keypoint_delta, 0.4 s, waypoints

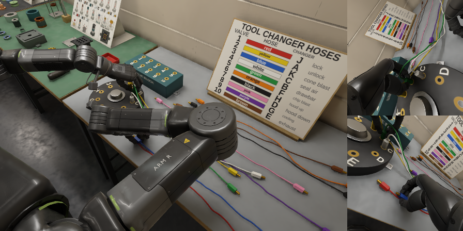R -127 631 476, 0 100 0, 69 0 72, 11, tips 15 32 124, 24 59 125, 7 59 125, -10 41 57, -22 41 51. L -163 579 690, 15 95 26, -98 18 -8, 6, tips 12 -37 123, 24 -59 126, 6 -58 124, -10 -43 55, -22 -42 51. Base. Camera 645, 0 73 68, 100 0 0

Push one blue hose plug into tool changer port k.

R500503500508500507492500490t502517495i498491497m499492497r500502499l500500500 L500496501506500499494502498t504484494i498510497m500506498r500501501l501501501 B500500500
